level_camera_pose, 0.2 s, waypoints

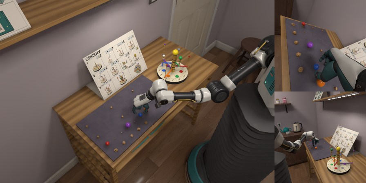R 20 1046 771, 0 100 0, -100 0 -3, 24, tips 15 20 124, 15 74 126, 7 44 74, -10 41 66, -21 39 60. Base. Camera 1902, 0 75 67, 100 0 0
R505762443500600500400500497024t500500500i500500500m500500500r500500500l500500500 B500500500

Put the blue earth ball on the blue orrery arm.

R505765442500600500400500497024l500500499
